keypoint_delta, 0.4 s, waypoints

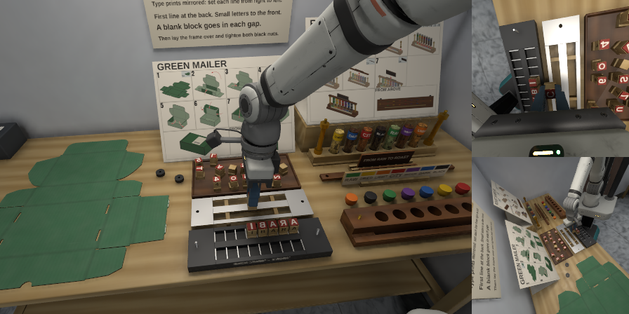R 31 432 385, -6 99 -9, -8 9 99, 18. Base. Camera 521, -1 63 77, 100 1 0

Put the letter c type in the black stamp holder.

R475512453497501516499499480 B500500500
